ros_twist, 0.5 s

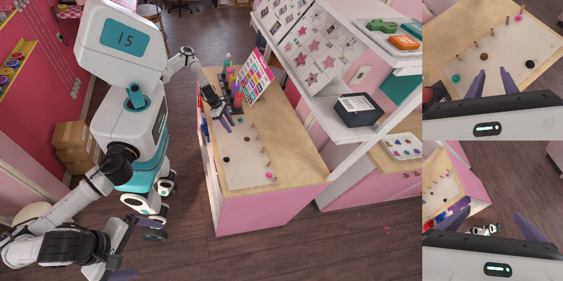R 211 -466 1191, 42 19 -89, -33 -88 -34, 128. L 460 226 968, 55 -16 -82, -29 -96 0, 44. Base. Camera 378 -573 1878, -2 61 -80, 100 9 4

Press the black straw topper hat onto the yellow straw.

right_twist: {linear: {x: 0.000, y: 0.000, z: 0.000}, angular: {x: 0.00, y: 0.00, z: 0.00}}
right_gripper: {position: 0.128}
left_twist: {linear: {x: -0.007, y: -0.224, z: -0.048}, angular: {x: 0.00, y: 0.01, z: -0.12}}
left_gripper: {position: 0.044}
cmd_vel: {linear: {x: 0.000, y: 0.000}, angular: {z: 0.000}}
